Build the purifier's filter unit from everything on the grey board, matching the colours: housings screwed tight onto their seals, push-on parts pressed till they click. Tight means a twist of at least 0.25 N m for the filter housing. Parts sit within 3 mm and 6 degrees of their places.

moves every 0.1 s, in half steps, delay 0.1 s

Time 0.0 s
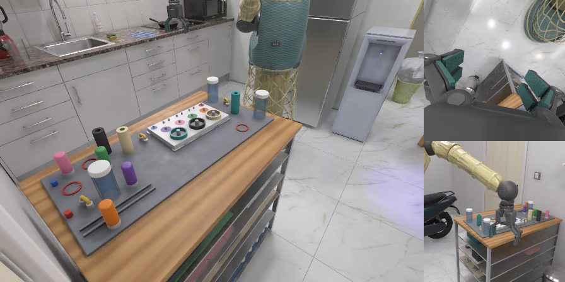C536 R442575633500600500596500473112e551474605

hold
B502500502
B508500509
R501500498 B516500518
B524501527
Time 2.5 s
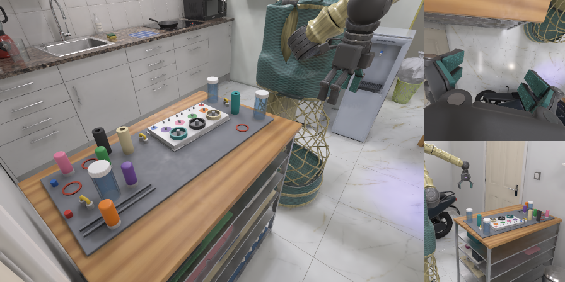C536 R594575401500600501577500564112e675474477

B522502524
R495498504 B515501515
R494498504
B503501501
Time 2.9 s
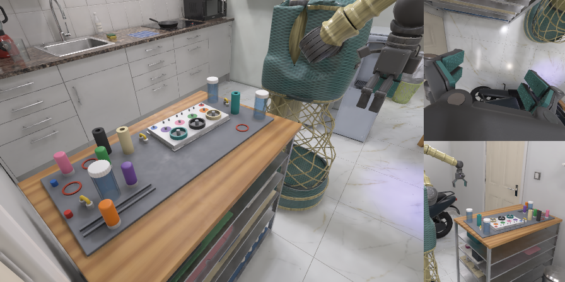C536 R611575393499600501573500569112e690474472

B505501499
B508501494
B513501489
B517501484
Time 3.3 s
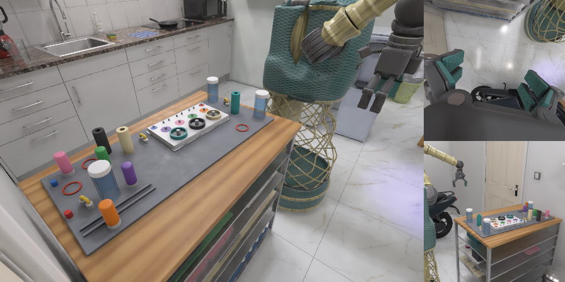C536 R611575391500600501573500568112e691474470

B521501478
R499500502 B526500474
B530500469
B534499466
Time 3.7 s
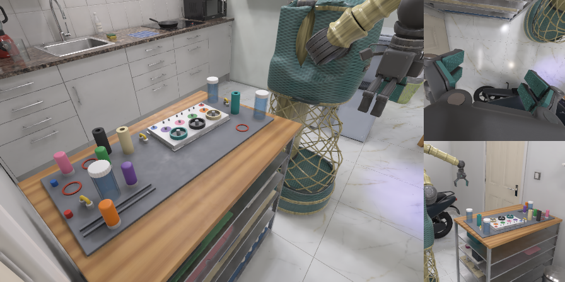C536 R609575387500600500576500565112e692474461

B538499461
R498500499 B541498459
B545498456
B548497455
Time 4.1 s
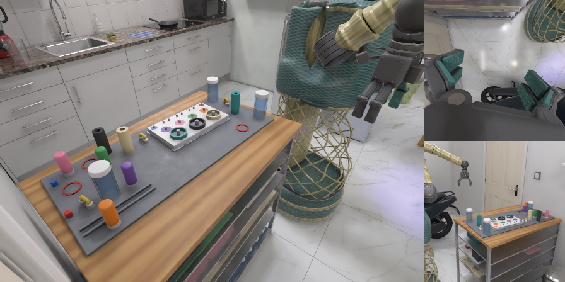C536 R601575378500600501582500557112e693474445

B551497453
B554497453
B558496451
B561496449
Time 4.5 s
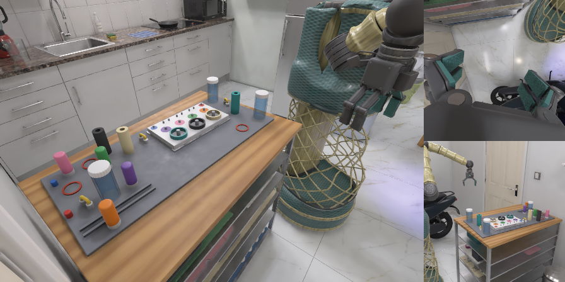C536 R591575368500600500589500545112e690474424

B563496449
B565496448
B567495447
B569495445
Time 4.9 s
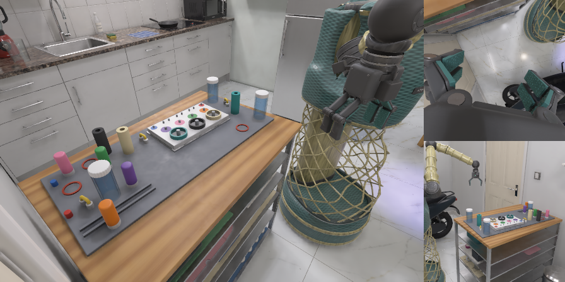C536 R576575358500600500595500531112e684474397

B571495447
B572495447
B573495445
B575495443
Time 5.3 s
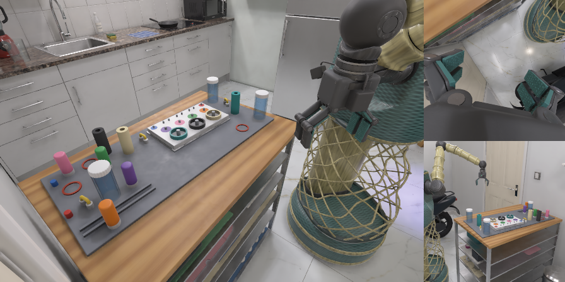C536 R559575349500600500599500513112e672474370

B574495443
R499500502 B576495442
B576495443
B576495442
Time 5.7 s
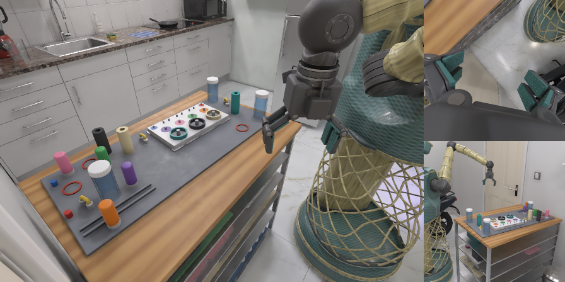C536 R543575343500600500600500497112e655474343

B574495443
B574495443
B574496444
B574496445
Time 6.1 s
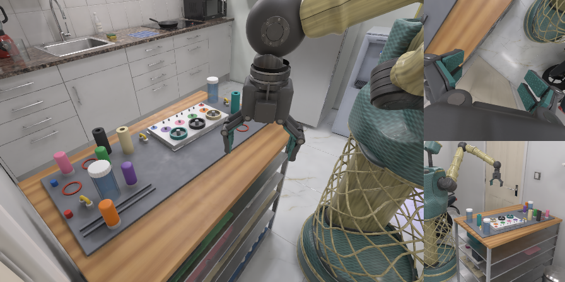C536 R520575341500600500597500477112e632474319

B571496445
B572496445
B569496448
B568497449
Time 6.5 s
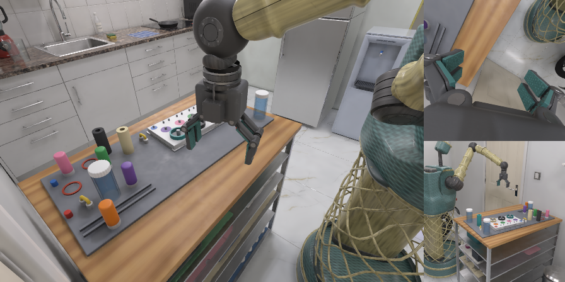C536 R501575341500600500592500460112e607474300

B566497452
B563497452
B560497454
B558498456
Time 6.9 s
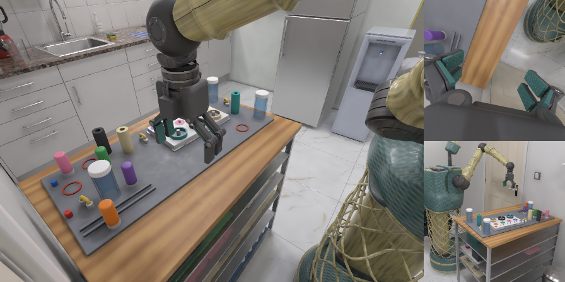C536 R484575345501600500584500446112e582474287

R501500498 B555498459
B552498460
B549498462
B546499465
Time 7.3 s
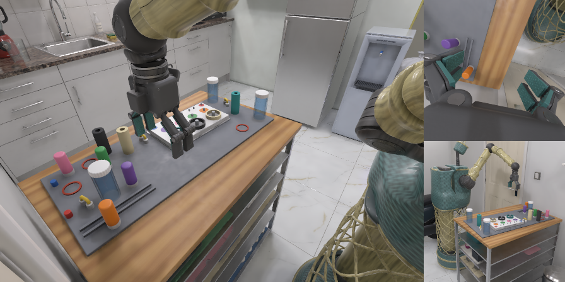C536 R470575350501600500576500435112e559474280

B543499469
R501498498 B540499470
B535499473
B532499476
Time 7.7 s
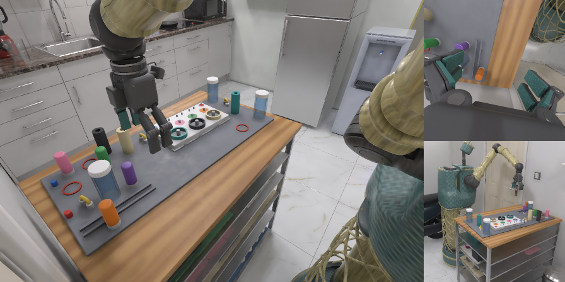C536 R460575354501600500570500428112e541474276

B528499479
B524500482
R502500496 B520500486
B516500487
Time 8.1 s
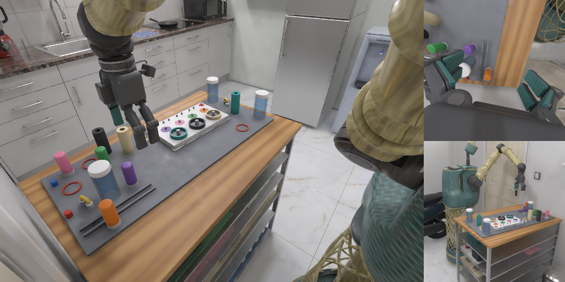C536 R453575358501600500565500424112e529474274

B511500490
B508500493
R502498501 B504500495
B501500494
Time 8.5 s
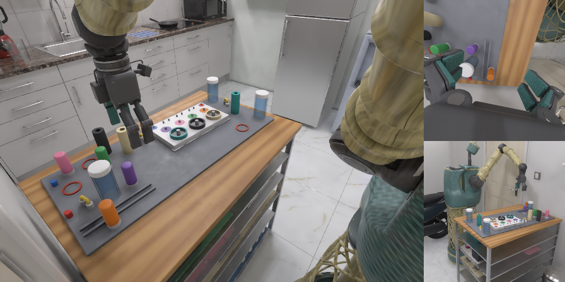C536 R451575359501600500563500422112e524474273

B501500489
B503500481
B505500473
R499500502 B507500466
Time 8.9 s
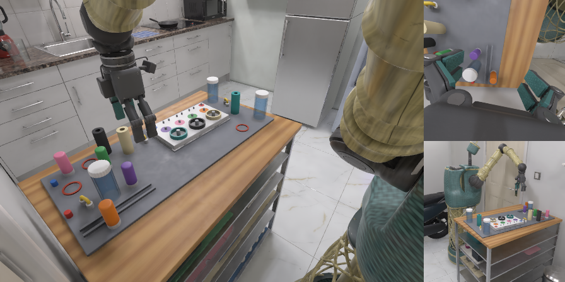C536 R452575365501600500560500420112e522474276

B509500460
R501500503 B510499453
B511499446
R502500501 B512499441
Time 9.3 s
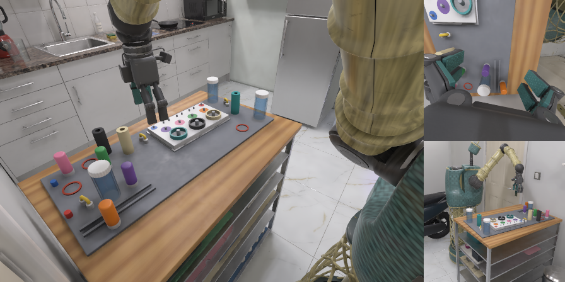C536 R458575386501600500549500413112e515474287

B514499436
R502498501 B515499430
B516499426
R502500501 B516499422
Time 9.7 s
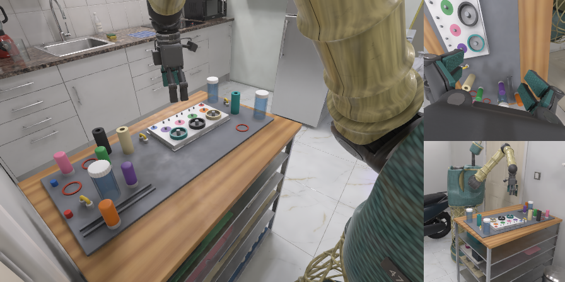C536 R472575415501600500530500405112e508474306

B517499420
B517498418
B517498417
R502500501 B517498418
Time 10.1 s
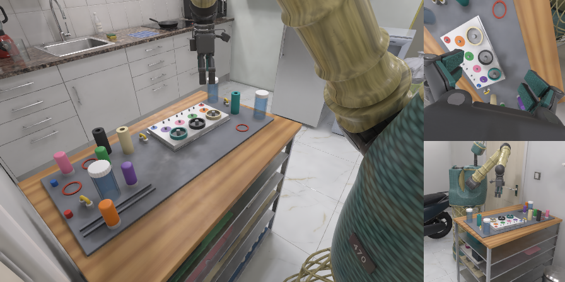C536 R496575446501600500506500400112e504474331

B517498419
B517498419
B517498423
B516498426
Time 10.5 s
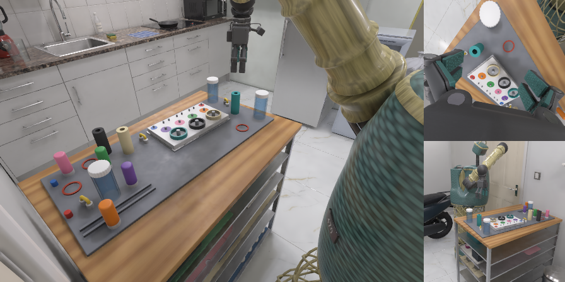C536 R527575471500600499481500402112e507473358

B514499430
B513499434
B513499437
B512499442
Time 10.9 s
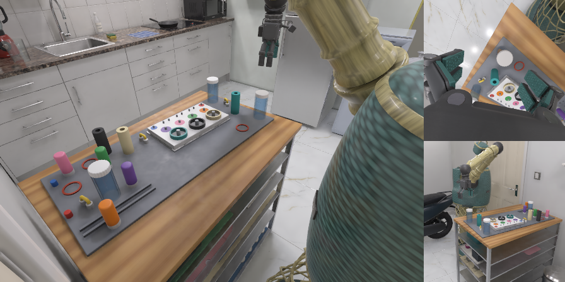C536 R558575485500600499461500408112e514473379

R498500499 B510499450
B509499457
R499498497 B507499464
B506499471
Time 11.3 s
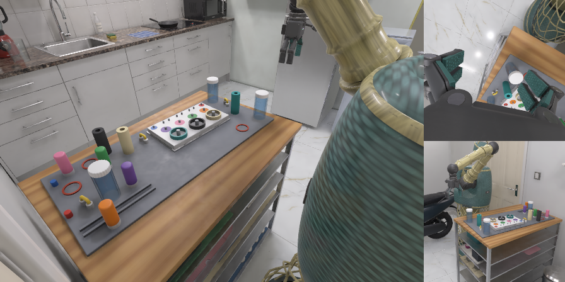C536 R580575491500600499448500415112e522474393

R498500499 B504499478
R496498498 B502499487
R496498498
hold
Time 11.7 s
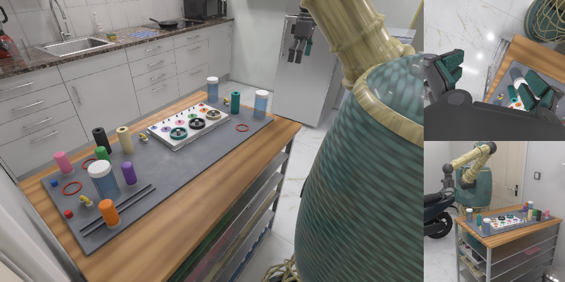C536 R588575492500600499443500418112e526474398

R498500499
hold
hold
B500500500
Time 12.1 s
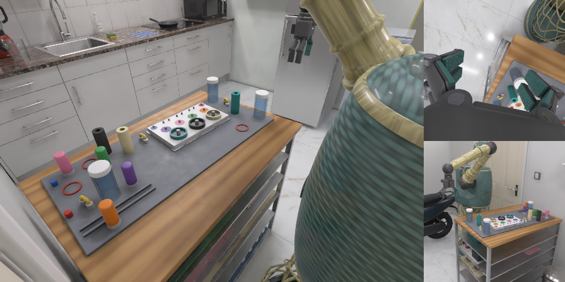C536 R588575492500600499443500418112e526474398

R499500502
R498502508504498502500
R495506513507496504500
R494508521510494503500
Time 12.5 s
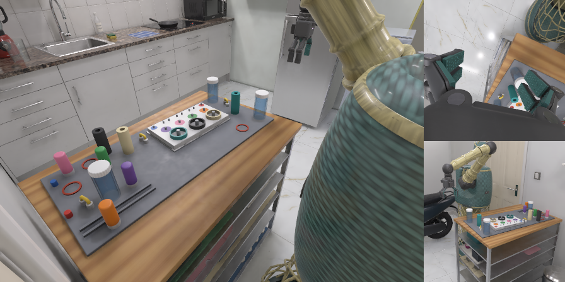C536 R588576493499600501444501417112e527474399

R492510529512492504500e519486507
R488512537516490504500e528480507
R487512543520490506500e530478506
R485512546522488505500e533480510
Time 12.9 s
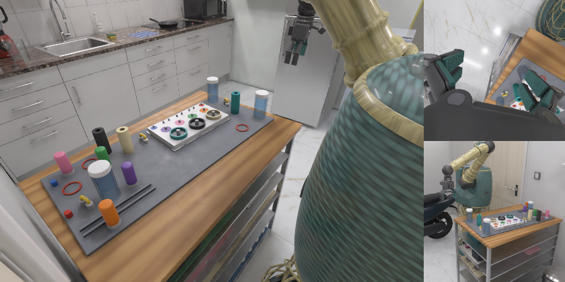C536 R585578500496599511450507414112e530471400

R482512554524488506500e537476510
R480510557527490505500e542474510
R481508560529490504500e546472510
R479504559532492503500e553470511
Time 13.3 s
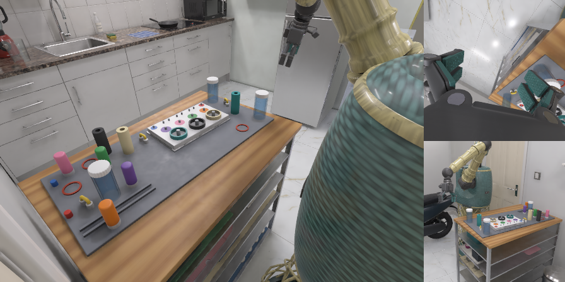C536 R582581512492596528456521413112e538466403

R479502559530494502500e556470513
R480498557531496500500e561470513
R481494555532498498500e566470511
R484490550529500497500e569470510
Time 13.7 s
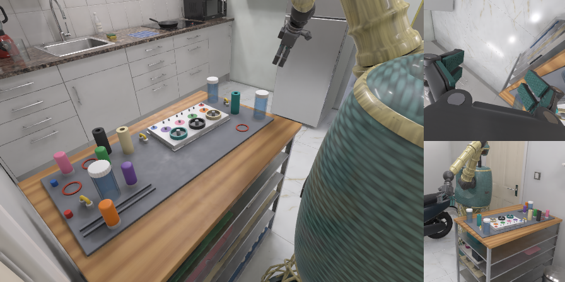C536 R577582525490587548460540418112e549461406

R485488542527504496500e572472512
R488486537524508492500e575472511
R496482529521514490500e571474509
R507472526518522491500e563480505
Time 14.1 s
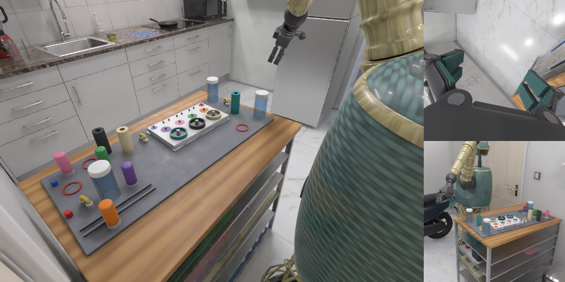C536 R575580535496577563460556428112e563455409

R519464521515530492500e555482501
R528460516513534491500e538488497
R530466506506540492500e530492499
R512482499498538495500e517498506
